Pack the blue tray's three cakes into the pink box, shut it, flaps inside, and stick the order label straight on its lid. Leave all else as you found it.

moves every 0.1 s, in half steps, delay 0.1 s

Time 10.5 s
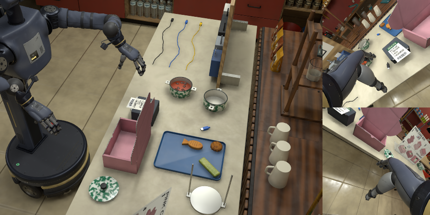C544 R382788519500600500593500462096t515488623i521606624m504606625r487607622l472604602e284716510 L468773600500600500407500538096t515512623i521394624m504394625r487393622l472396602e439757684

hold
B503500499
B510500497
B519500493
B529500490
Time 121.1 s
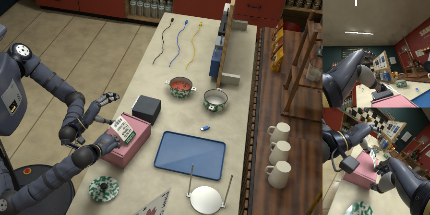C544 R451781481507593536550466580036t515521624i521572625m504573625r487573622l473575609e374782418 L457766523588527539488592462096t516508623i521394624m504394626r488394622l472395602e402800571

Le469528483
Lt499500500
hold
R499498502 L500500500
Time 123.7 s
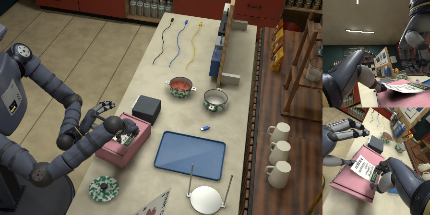C544 R467788504488599505549501587036t515521624i521572625m504573625r487573622l473575609e400770443 L451782527588527540489592462096t516508623i521394624m504394626r488394622l472395602e397807577

R504510507
Lt499500500
hold
hold
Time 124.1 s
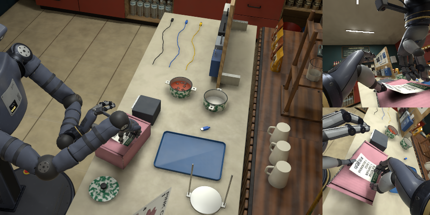C544 R468791506484599497548511587036t515521624i521572625m504573625r487573622l473575609e402768447 L451782527588527540489592462096t516508623i521394624m504394626r488394622l472395602e397807576

hold
hold
hold
hold
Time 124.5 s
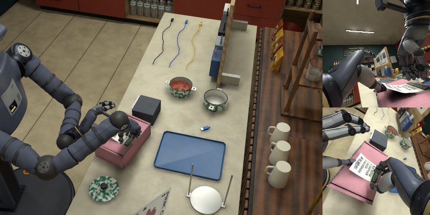C544 R468791506484599497548511587036t515521624i521572625m504573625r487573622l473575609e402768447 L451782527588527540489592462096t515509623i521394624m504394626r488394622l472395602e397807576

hold
hold
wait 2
R500502500
R501514498
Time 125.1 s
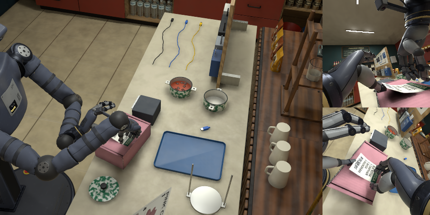C544 R468791506484599497548510587036t515521624i521572625m504573625r487573622l473575609e402768447 L451782527588527540489592462096t515509623i521394624m504394626r488394622l472395602e397807576

R501524496
R501526498
R498522501 Lt501500500
R486514506
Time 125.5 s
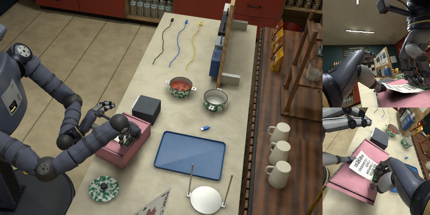C544 R468795505484599497549510587036t515521624i521572625m504572624r487573622l473575609e402770447 L451782527588527540489592462096t515509623i521394624m504394626r488394622l472395602e397807576

R473512513
R466512518m500502502
R466514519501500502500m500503502
R476518510511502497500r500502500
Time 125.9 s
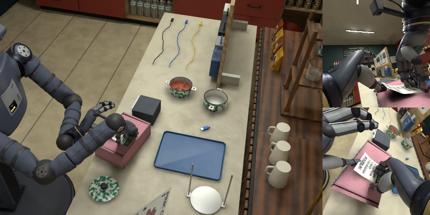C544 R464796508486599498549509587035t515521624i521572625m504570624r487572621l473575609e400772445 L451782527588527540489592462096t516509623i521394624m504394626r488394622l472395602e397807577

R487524501519502491500m500504502 Lt499499500
R493522496514502496500m500505503r500502501
Rm500506503
Lt499499500
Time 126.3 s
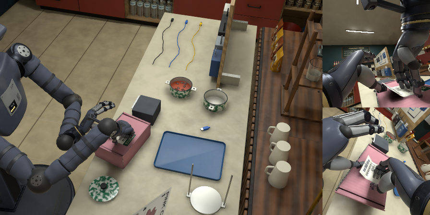C544 R461796509492599508551498586034t514522624i521572625m504570624r487573621l473575609e396778440 L451782527588527540489592462096t517509622i521394624m504394626r488394622l472395602e397807577

R498520501499498504500t501498500r500499500
Rm501506503
Rr500499499
Rt501498501
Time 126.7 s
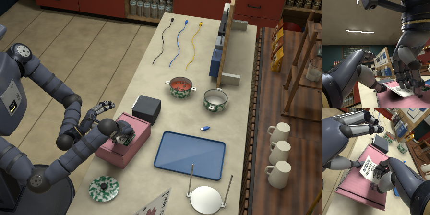C544 R461796509492599508551497586034t515522624i521572625m504571625r487573622l473575609e396778440 L451782527588527540489592462096t516509622i521394624m504394626r488394622l472395602e397807576

Rm500507503
Rt501497501
Rm500508503
hold
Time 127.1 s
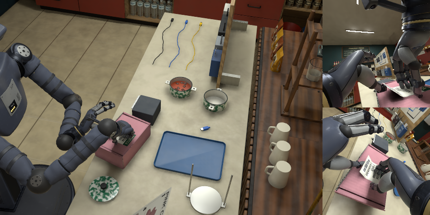C544 R461796509492599508551497586034t515523624i521572625m504571625r487573621l473575609e396778440 L451782527588527540489592462096t516509622i521394624m504394626r488394622l472395602e397807576

Lt498499500
Rm501509503
Rt502496500
Rt502496501
Rt502495501 Lt500502501
